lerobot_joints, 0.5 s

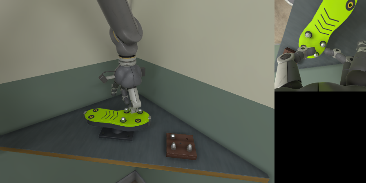R joints -16 41 6 106 -17 39 -64, 558 187 108, 0 0 -100, 17 98 0, 25, tips 0 -26 157, 30 118 162, 0 23 160, -30 118 162. Torso joints 877. Base. Camera 293 -289 461, 48 75 -47, 84 -54 -1
{"j1.pos": -15.6, "j2.pos": 40.8, "j3.pos": 6.1, "j4.pos": 105.9, "j5.pos": -17.0, "j6.pos": 38.9, "j7.pos": -64.1, "grip.pos": 17, "thumb_x.pos": 0.0, "thumb_y.pos": -25.9, "thumb_z.pos": 157.1, "index_x.pos": 30.3, "index_y.pos": 118.4, "index_z.pos": 162.3, "middle_x.pos": 0.0, "middle_y.pos": 22.7, "middle_z.pos": 160.2, "ring_x.pos": -30.3, "ring_y.pos": 118.4, "ring_z.pos": 162.3, "t1.pos": 877.2, "forward.pos": 0.0, "left.pos": 0.0, "turn_left.pos": 0.0}

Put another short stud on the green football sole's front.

{"j1.pos": -17.6, "j2.pos": 41.6, "j3.pos": -4.3, "j4.pos": 103.1, "j5.pos": -5.5, "j6.pos": 41.0, "j7.pos": -34.8, "grip.pos": 19, "thumb_x.pos": 0.0, "thumb_y.pos": -26.7, "thumb_z.pos": 158.1, "index_x.pos": 30.3, "index_y.pos": 124.4, "index_z.pos": 157.1, "middle_x.pos": 0.0, "middle_y.pos": 25.0, "middle_z.pos": 160.2, "ring_x.pos": -30.3, "ring_y.pos": 123.9, "ring_z.pos": 157.3, "t1.pos": 877.1, "forward.pos": 0.2, "left.pos": 0.0, "turn_left.pos": 0.0}
